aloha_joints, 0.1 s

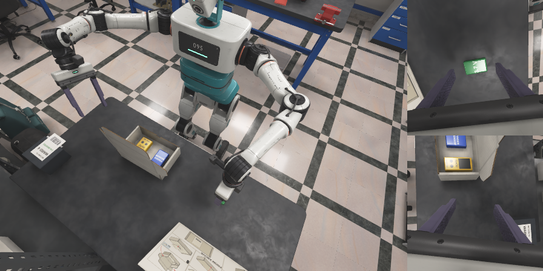R joints 96 50 -77 81 -78 84 -47, 580 -238 207, 24 37 -90, 96 -22 17, 86. L joints 99 47 -105 67 -81 85 -76, 563 381 67, 0 -1 -100, -100 7 0, 92. Torso joints 347. Base. Camera 809 375 847, -48 -22 -85, -50 86 6
[1.724, 0.827, -1.831, 1.161, -1.412, 1.477, -1.332, 0.72, 1.677, 0.866, -1.352, 1.407, -1.363, 1.466, -0.815, 0.67, 0.347, 0.000, 0.000, 0.000]

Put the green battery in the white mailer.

[1.694, 0.824, -1.885, 1.163, -1.402, 1.398, -1.306, 0.72, 1.678, 0.866, -1.351, 1.405, -1.362, 1.468, -0.815, 0.67, 0.346, 0.000, 0.000, 0.000]
